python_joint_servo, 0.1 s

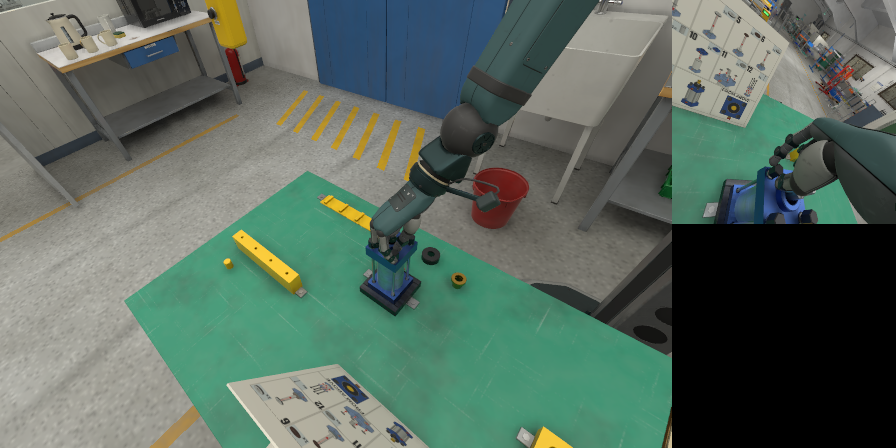R joints -58 69 83 -9 0, 384 555 184, 0 0 -100, 52 85 0, 0, tips 5 37 124, 27 55 125, 7 44 71. Torso joints 937. Base. Camera 184 859 645, 52 -46 -72, -74 -67 -11
arm.servo_j([-1.019, 1.203, 1.451, -0.157, -0.002])
arm.gripper.move(0.000)
arm.move_thumb(0.005, 0.037, 0.124)
arm.move_index(0.027, 0.055, 0.125)
arm.move_middle(0.007, 0.044, 0.071)
torso.move(0.937)
base.move(0.000, 0.000, 0.000)

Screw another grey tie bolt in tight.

arm.move_thumb(0.017, 0.049, 0.122)
arm.move_index(0.020, 0.041, 0.121)
arm.move_middle(0.007, 0.044, 0.070)
